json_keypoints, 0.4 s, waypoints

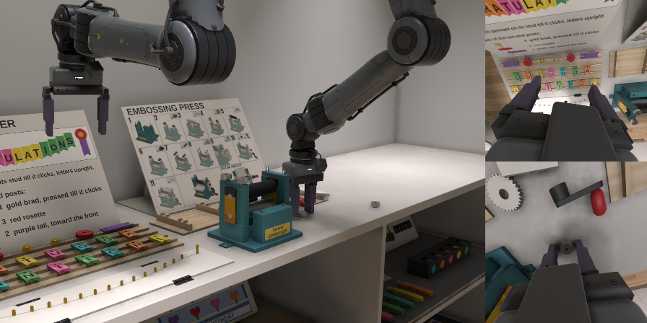R 217 -257 19, 0 0 -100, -21 -98 0, 38. L 400 246 253, 10 0 -99, -29 -96 -3, 94. Base. Camera -635 790 413, 70 -69 -20, -70 -71 1
{"right": {"points": [217.3, -257.5, 139.2, 223.5, -228.6, 19.3, 211.4, -285.5, 19.0]}, "left": {"points": [387.6, 245.7, 372.1, 383.6, 191.3, 251.0, 416.5, 300.4, 254.5]}, "base": [0.0, 0.0, 0.000]}

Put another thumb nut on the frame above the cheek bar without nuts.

{"right": {"points": [216.8, -257.5, 136.5, 219.1, -247.2, 16.5, 215.0, -267.0, 16.4]}, "left": {"points": [387.1, 246.2, 372.2, 383.1, 191.7, 251.0, 415.9, 300.8, 254.6]}, "base": [0.0, 0.1, 0.000]}
